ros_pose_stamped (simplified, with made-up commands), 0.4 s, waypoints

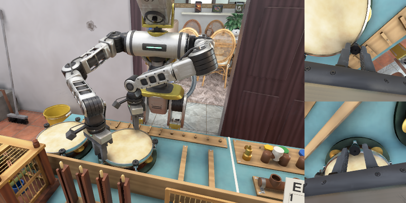R 533 -101 878, 0 0 -100, -46 -89 0, 33. L 322 -34 878, 0 0 -100, -85 -52 0, 23. Base. Camera 998 214 1398, -85 -21 -48, -25 97 0
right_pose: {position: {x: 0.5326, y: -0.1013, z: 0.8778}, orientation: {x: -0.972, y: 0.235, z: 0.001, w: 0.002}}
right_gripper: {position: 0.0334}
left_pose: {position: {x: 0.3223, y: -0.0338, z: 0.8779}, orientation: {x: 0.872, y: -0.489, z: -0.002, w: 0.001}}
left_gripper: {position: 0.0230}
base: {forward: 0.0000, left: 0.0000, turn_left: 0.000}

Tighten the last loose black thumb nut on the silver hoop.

right_pose: {position: {x: 0.5334, y: -0.1004, z: 0.8779}, orientation: {x: -0.972, y: 0.234, z: 0.001, w: 0.001}}
right_gripper: {position: 0.0004}
left_pose: {position: {x: 0.3225, y: -0.0341, z: 0.8787}, orientation: {x: 0.868, y: -0.496, z: 0.000, w: -0.001}}
left_gripper: {position: 0.0359}
base: {forward: 0.0000, left: 0.0001, turn_left: 0.001}
